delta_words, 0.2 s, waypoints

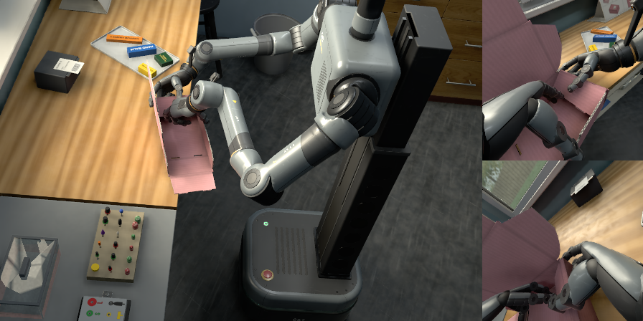R -107 1280 1377, -2 24 -97, -93 34 10, 46, tips 15 6 124, 28 92 125, 6 44 74, -13 40 67. L -30 1279 1314, 23 94 26, 96 -17 -24, 96, tips 19 14 122, 29 -104 124, 6 -107 124, -12 -32 89. Base. Camera 2095, 8 74 67, 99 -11 0

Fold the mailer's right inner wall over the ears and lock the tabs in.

R right 7 down 5 away 1 cw 2 close 1t496498500i500497500m500500501r500499500 L left 7 down 1 near 4 cw 5 close 7t499495501i500496499m500500500r500500500 B500500500
